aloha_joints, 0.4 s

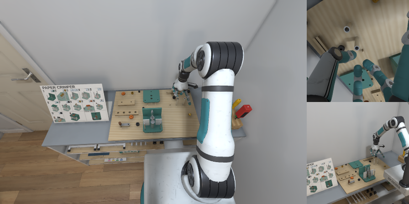R joints 4 40 96 0 44 -105, 627 -37 162, 0 1 -100, -19 98 1, 21, tips 0 -18 147, 113 -37 129, 11 15 147, -11 15 147, -112 -37 130. Torso joints 768. Base. Camera 17 182 905, 59 -3 -81, -5 -100 0
[0.068, 0.704, 1.672, 0.009, 0.769, -1.839, 0.13, 0.000, -0.018, 0.147, 0.113, -0.037, 0.129, 0.011, 0.015, 0.147, -0.011, 0.015, 0.147, -0.112, -0.037, 0.130, 0.768, 0.000, 0.000, 0.000]

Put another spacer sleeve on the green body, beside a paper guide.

[0.072, 0.731, 1.668, -0.002, 0.738, -1.830, 0.13, 0.000, -0.018, 0.147, 0.113, -0.037, 0.129, 0.011, 0.015, 0.147, -0.011, 0.015, 0.147, -0.112, -0.036, 0.130, 0.768, 0.000, 0.000, 0.000]
